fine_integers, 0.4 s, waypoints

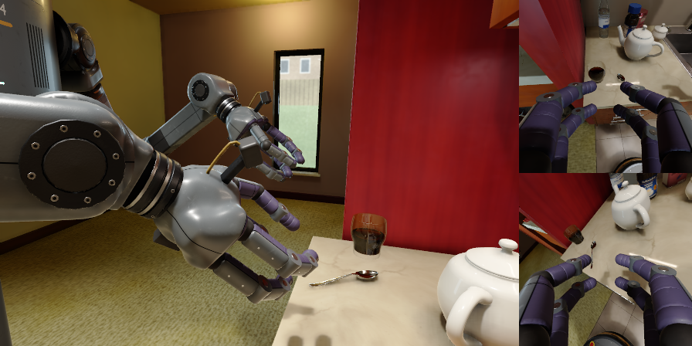R 577 -208 137, 71 43 -56, 25 -89 -37, 38, tips 22 -32 176, 22 26 176, -22 26 176, -22 -26 176. L 612 101 189, 71 -34 -62, -43 -90 2, 38, tips 22 33 176, 22 -24 176, -22 -24 176, -22 24 176. Camera 536 -567 314, 2 98 -21, 100 -2 1
57683,-20767,13712,-24273,-984,-11336,3846,2211,-3192,17607,2211,2574,17621,-2211,2574,17621,-2211,-2574,17619,61163,10131,18854,25949,-5703,12519,3759,2211,3276,17634,2211,-2403,17624,-2211,-2403,17623,-2211,2399,17625

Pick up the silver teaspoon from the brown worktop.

60394,-21872,15391,-25762,926,-11116,2162,2211,-2106,17484,2211,1615,17384,-2211,1615,17384,-2211,-1615,17383,65081,3803,16379,27117,-3925,12043,2166,2211,2106,17411,2211,-1591,17388,-2211,-1591,17388,-2211,1582,17389
